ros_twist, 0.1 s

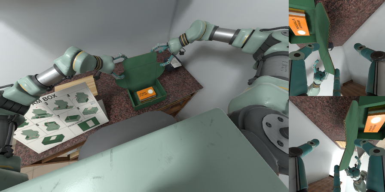R 560 -293 1080, 37 63 -68, -78 61 14, 101, tips 0 -59 147, 51 29 147, -51 29 146. L 548 -40 1081, 43 -60 -67, 72 68 -14, 99, tips 0 58 147, 50 -28 147, -50 -29 147. Base. Head -20 59. Camera 89 -26 1480, 48 -17 -86, -34 -94 0

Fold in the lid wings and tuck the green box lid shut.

right_twist: {linear: {x: 0.035, y: 0.036, z: -0.005}, angular: {x: -0.01, y: -0.03, z: 0.66}}
right_gripper: {position: 0.102}
right_thumb: {thumb_x: 0.000, thumb_y: 0.000, thumb_z: 0.000}
right_index: {index_x: 0.000, index_y: 0.000, index_z: 0.000}
right_middle: {middle_x: 0.000, middle_y: 0.000, middle_z: 0.000}
left_twist: {linear: {x: 0.037, y: -0.029, z: -0.004}, angular: {x: -0.01, y: -0.06, z: -0.66}}
left_gripper: {position: 0.101}
left_thumb: {thumb_x: 0.000, thumb_y: 0.000, thumb_z: 0.000}
left_index: {index_x: 0.000, index_y: 0.000, index_z: 0.000}
left_middle: {middle_x: 0.000, middle_y: 0.000, middle_z: 0.000}
cmd_vel: {linear: {x: 0.000, y: 0.000}, angular: {z: 0.00}}
head: {pan: 0.00, tilt: 0.00}
